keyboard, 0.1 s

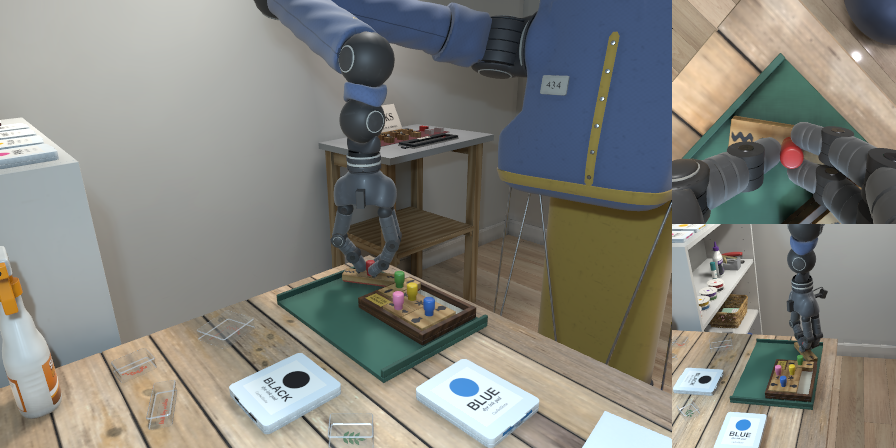R 38 390 851, 0 100 0, 97 0 -23, 5, tips 0 -13 177, 15 15 178, -15 14 178. Camera 441, -2 34 94, 100 5 0

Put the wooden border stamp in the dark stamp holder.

> d2 r12 s2 x5
